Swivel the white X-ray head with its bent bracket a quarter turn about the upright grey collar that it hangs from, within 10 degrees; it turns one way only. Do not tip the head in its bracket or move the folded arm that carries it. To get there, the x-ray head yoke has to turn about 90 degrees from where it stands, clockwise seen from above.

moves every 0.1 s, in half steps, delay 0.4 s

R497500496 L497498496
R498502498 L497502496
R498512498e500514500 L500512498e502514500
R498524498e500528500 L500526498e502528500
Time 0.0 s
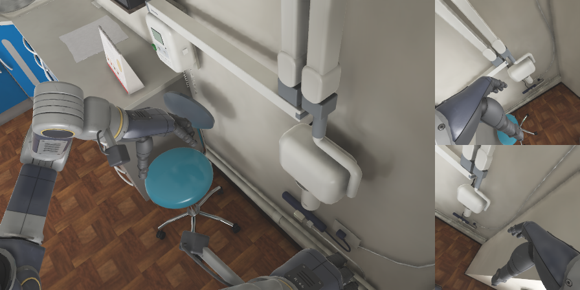C551 R509633285500600500578500563096t515488623i521606624m504606625r487607622l472604602e522627214 L454632350500600500422500438096t515512623i521394624m504394625r487393622l472396602e384632365

R500536498e500538500 L498536498e502538500
R500544498e502546500 L498544498e500546500
R497554496e502554500 L498554498e498552502
R497546496e502546500 L497546496e500546500
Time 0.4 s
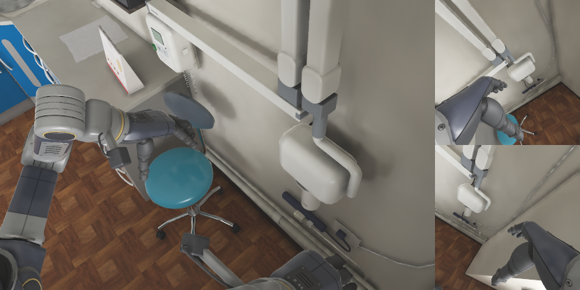C551 R509636285500600500578500563096t515488623i521606624m504606625r487607622l472604602e522630214 L454635350500600500422500438096t515512623i521394624m504394625r487393622l472396602e384636365

R499538496e500540500 L497536496e502538500
R497536496e500540500 L499536496e502538500
R497540496e500542500 L500540498e502542500
R500540498e500542500 L498540498e502542500
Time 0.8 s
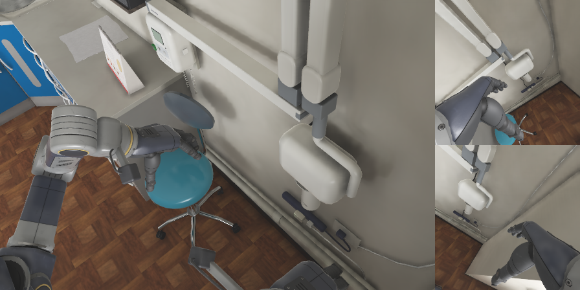C551 R509647285500600500578500563096t515488623i521606624m504606625r487607622l472604602e522640214 L454646351500600500422500438096t515512623i521394624m504394625r487393622l472396602e384646365

R500540498e500542502 L498538498e502542500
R498538498e500540502 L498538498e502540500
R498536498e500538500 L499536496e502538500
R498540498e500542500 L497540496e502542500
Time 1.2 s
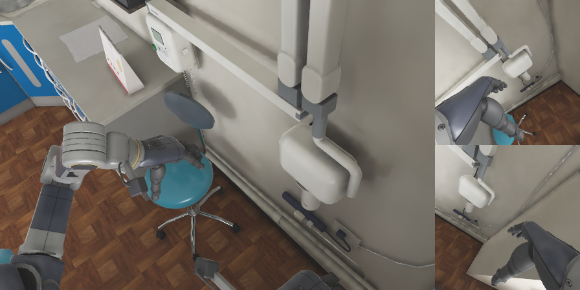C551 R509656285500600500578500563096t515488623i521606624m504606625r487607622l472604602e522649214 L454654350500600500422500438096t515512623i521394624m504394625r487393622l472396602e384655365

R497542496e500544500 L497540496e502544500
R497540496e500544502 L500540498e502542500
R500534498e500540502 L500536498e502538500
R500526498e498530502 L498526498e502530500
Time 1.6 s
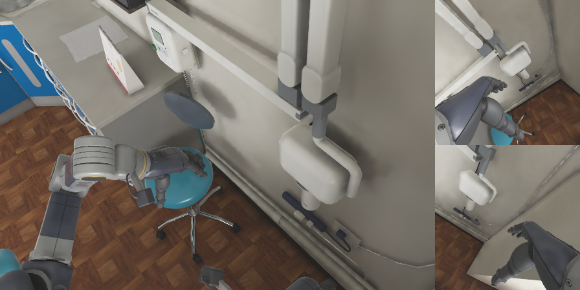C551 R509665285500600500578500563096t515488623i521606624m504606625r487607622l472604602e522658214 L454663350500600500422500438096t515512623i521394624m504394625r487393622l472396602e384664365

R498512498e498516502 L498512498
hold
hold
hold
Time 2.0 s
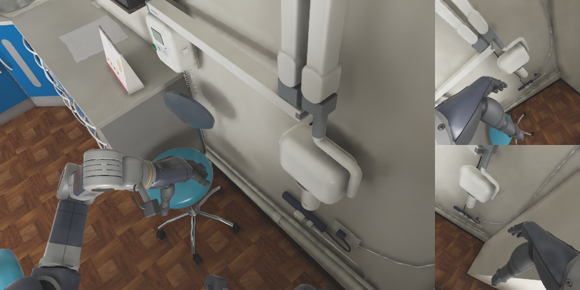C551 R509673285500600500578500562096t515488623i521606624m504606625r487607622l472604602e522666214 L454671351500600500422500438096t515512623i521394624m504394625r487393622l472396602e384672365

hold
L502502498
L512506498506504497500e492496499
L524512498513508494500e480490499
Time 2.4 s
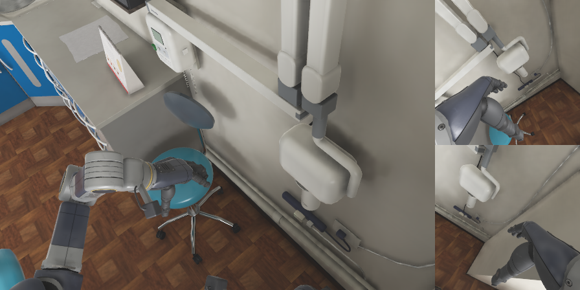C551 R509673285500600500578500563096t515488623i521606624m504606625r487607622l472604602e522666215 L454671350500600500422500438096t515512623i521394624m504394625r487393622l472396602e385672365

L542524497521514490500e484492499
L560534498527520489500e496498499
L573542498531520491500e511510502
L579546497531520491500e527516502
L580548495531520491500e541532501
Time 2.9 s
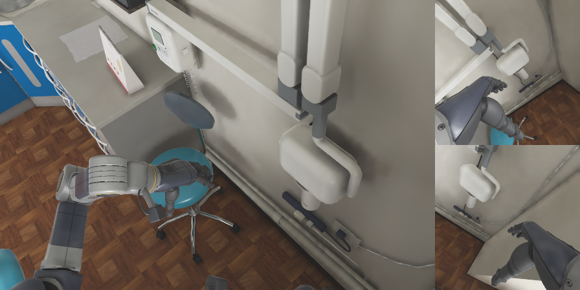C551 R509673285500600500578500563096t515488623i521606624m504606625r487607622l472604602e522666215 L459674351503600507419506441096t515512623i521394624m504394625r487393622l472396602e382671364

L580550493531520493500e549538500
L580550493532518497500
L580548493530516499500
L580548493531514501500
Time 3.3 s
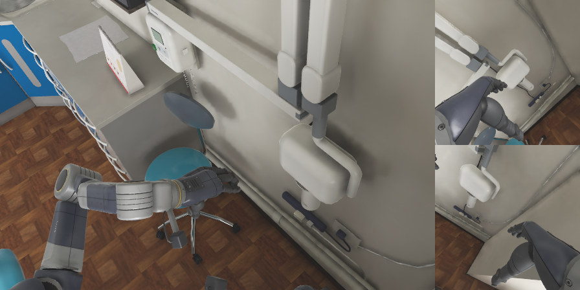C551 R509673285500600500578500563096t515488623i521606624m504606625r487607622l472604602e522667215 L475683352512595527412523457096t515512623i521394624m504394625r487393622l472396602e387674365

L582548494531512503500
L583548496529512503500
L581546499529510505500e565506479
L579542501530508507500e567498475
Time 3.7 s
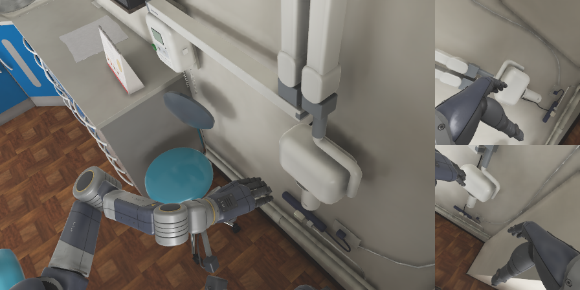C551 R509673285500600500578500563096t515488623i521606624m504606625r487607622l472604602e522666215 L493693351518587546408532476096t515512623i521394624m504394625r487393622l472396602e398678363

L580538503530506509500
L578534507528504511500
L577532509529502513500
L573528512529500515500
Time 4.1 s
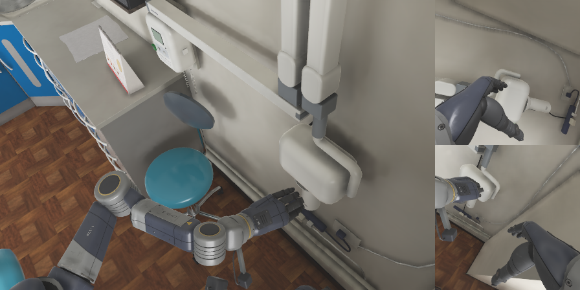C551 R509673285500600500578500563096t515488623i521606624m504606625r487607622l472604602e522666215 L511704351519575563406532490096t515512623i521394624m504394625r487393622l472396602e413679359

L574524516529500517500e572498443
L573518522529498517500
L569510525527496518500
L559504527525496518500
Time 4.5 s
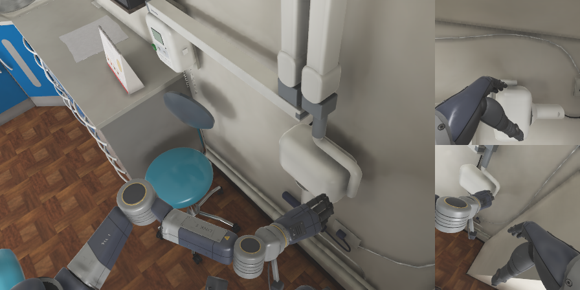C551 R509673285500600500578500563096t515488623i521606624m504606625r487607622l472604602e522666215 L529711354514562577403523499096t515512623i521394624m504394625r487393622l472396602e428680350

L549500528523494518500
L536498522518496513500
L521496515513498508500
L506496509507498503500
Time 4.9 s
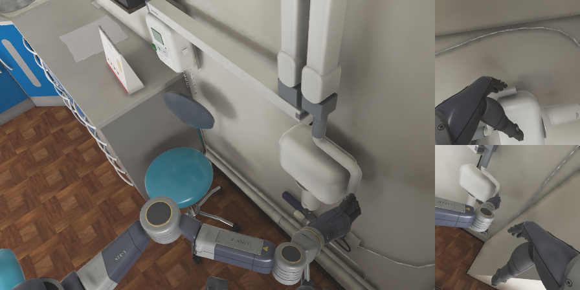C551 R509673285500600500578500563096t515488623i521606624m504606625r487607622l472604602e522667215 L544714359504545589400509500096t515512623i521394624m504394625r487393622l472396602e443681335

hold
hold
hold
hold
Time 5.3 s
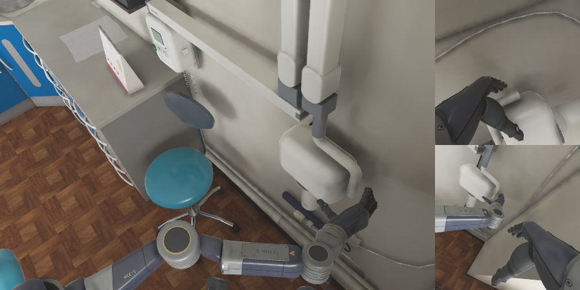C551 R509673285500600500578500563096t515488623i521606624m504606625r487607622l472604602e522667215 L552713364498534594400500497096t515512623i521394624m504394625r487393622l472396602e450683324

hold
L494498499
L492498499
hold
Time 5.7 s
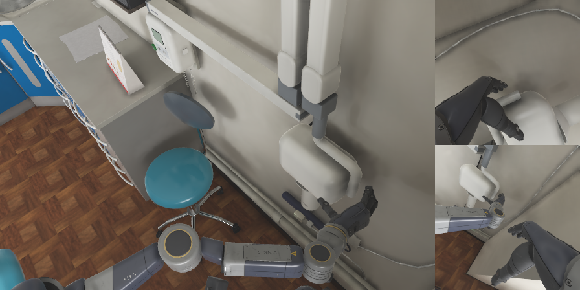C551 R509673285500600500578500563096t515488623i521606624m504606625r487607622l472604602e522667215 L552713364498534594400500497096t515512623i521394624m504394625r487393622l472396602e449683324

hold
hold
L494502513
L492506528
L492510538
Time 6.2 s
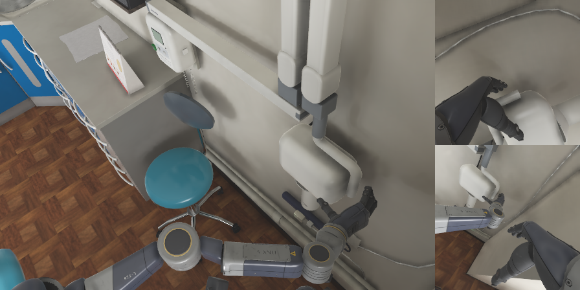C551 R509673285500600500578500563096t515488623i521606624m504606625r487607622l472604602e522667215 L551713364498534594400500497096t515512623i521394624m504394625r487393622l472396602e449683325

L492510538
L493508532
L493504521t500496501i500504501m500504500r500504500l500503502
L492502513500498500500t500489501i500507501m500512500r500512500l500501500
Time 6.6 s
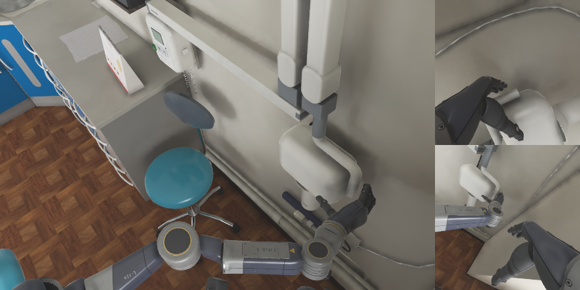C551 R509673285500600500578500563096t515488623i521606624m504606625r487607622l472604602e522667215 L551714368497534594400500497096t515512623i521394624m504394625r487393622l472396602e448684327

Li500499500m500512500r500512500
L489500510t500498500i500499500m500499500r500505500
L488502512t500491502i500506501m500498500l500502501
L486502513i500509502m500499500r500501500
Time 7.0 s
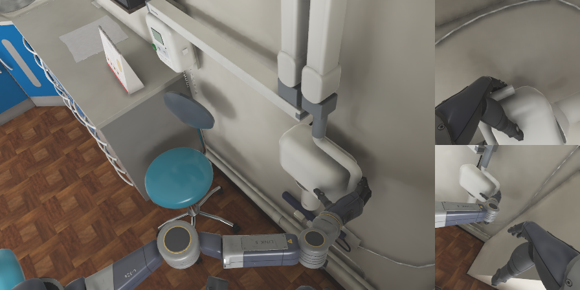C551 R509673285500600500578500563096t515488623i521606624m504606625r487607622l472604602e522667215 L551716373498534594400500498096t515510624i521396625m504396625r488396622l472396602e448685327

R496498501 L484500515i500507501m500502500r500501500
L483500517t499490502i500506501l500502501
L483502519
L481502521i499506501
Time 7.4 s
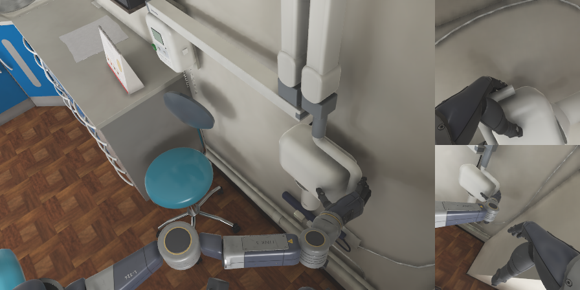C551 R509673285500600500578500563096t515488623i521606624m504606625r487607622l472604602e522667215 L551716373498534594400500498093t515507624i521397625m504400625r487403622l472397603e448685327

L482502523
L480502526
hold
hold
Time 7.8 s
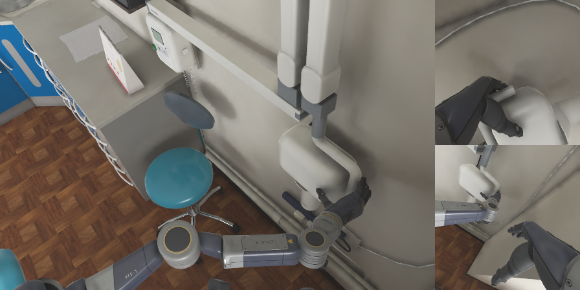C551 R509673284500600500578500563096t515488623i521606624m504606625r487607622l472604602e522666215 L551716373498534594400500498092t516507624i521397625m504402625r487404621l473397603e448685328

L486500513500498500500t499492501i500502500r500501500
L492498499502498500500t500497500i500501500l499500500e508494487
L489500496504496499500t500501500i500499500m500499500r500499500l500499500e510496484
L483500495506492499500t500502500i500498499m500497500r500497500l500498499e506504487
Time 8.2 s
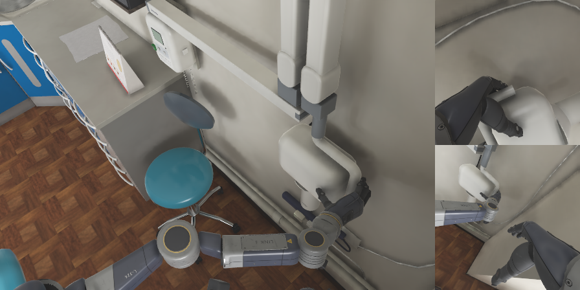C551 R509673284500600500578500563096t515488623i521606624m504606625r487607622l472604602e522666215 L551716373498534594400500498092t516507624i521397625m504402625r487403621l473398603e447685328

R496500499 L479502495508490501500t500503500m500496500r500496500l500497498
R496498499 L481502493508490501500t500504499m500495500r500496500
R496498499 L483502495506492501500t500503499m500497500l500498499
L484502501504494499500t499493501i500501501m500504500r500505500l499504502
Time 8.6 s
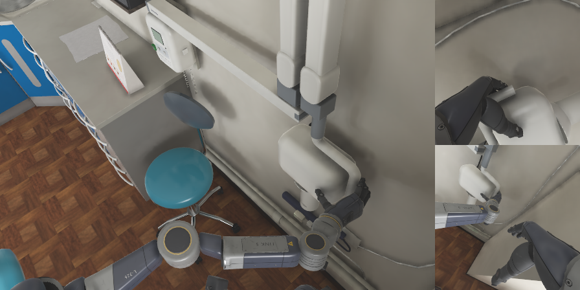C551 R509673285500600500578500563096t515488623i521606624m504606625r487607622l472604602e522666215 L550716372496531595400500496095t516508624i521395625m504400625r487402621l472397603e448684327

L485500507t499484501m500512500r500512500l500510505
L488500510m500512500l500508504
Lt500498501i500504501m500499500r500502500l500498499
L488498510t500485502i500509502m500499500r500499500l500499500
